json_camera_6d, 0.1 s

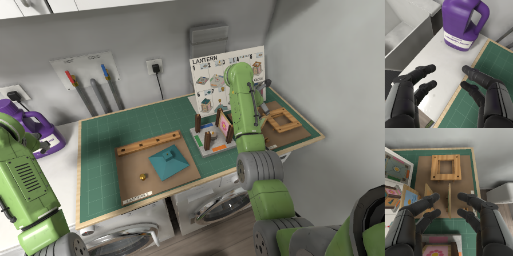R 283 -74 790, 53 38 75, 37 70 -62, 33, tips 18 -25 147, 18 24 147, -18 25 147, -18 -25 146. L -537 86 601, -46 29 84, 58 -62 54, 50, tips 18 33 146, 18 -33 146, -18 -33 147, -18 33 146. Base. Camera 709, 0 -66 -75
{"right": {"position": [0.283, -0.074, 0.790], "rotation": [0.763, -0.604, -0.232, 0.365, 0.698, -0.616], "gripper": 0.033, "thumb": [0.018, -0.025, 0.147], "index": [0.018, 0.024, 0.147], "middle": [-0.018, 0.025, 0.147], "ring": [-0.018, -0.025, 0.146]}, "left": {"position": [-0.537, 0.086, 0.601], "rotation": [-0.671, -0.732, -0.119, 0.577, -0.616, 0.536], "gripper": 0.050, "thumb": [0.018, 0.033, 0.146], "index": [0.018, -0.033, 0.146], "middle": [-0.018, -0.033, 0.147], "ring": [-0.018, 0.033, 0.146]}, "base": [0.000, 0.000, 0.000]}

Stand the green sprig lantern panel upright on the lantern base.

{"right": {"position": [0.287, -0.069, 0.797], "rotation": [0.766, -0.596, -0.242, 0.355, 0.705, -0.614], "gripper": 0.034, "thumb": [0.018, -0.025, 0.147], "index": [0.018, 0.024, 0.146], "middle": [-0.018, 0.025, 0.147], "ring": [-0.018, -0.026, 0.147]}, "left": {"position": [-0.537, 0.086, 0.600], "rotation": [-0.672, -0.731, -0.118, 0.577, -0.617, 0.535], "gripper": 0.049, "thumb": [0.019, 0.032, 0.146], "index": [0.018, -0.033, 0.146], "middle": [-0.018, -0.033, 0.147], "ring": [-0.018, 0.033, 0.146]}, "base": [0.000, 0.000, 0.000]}
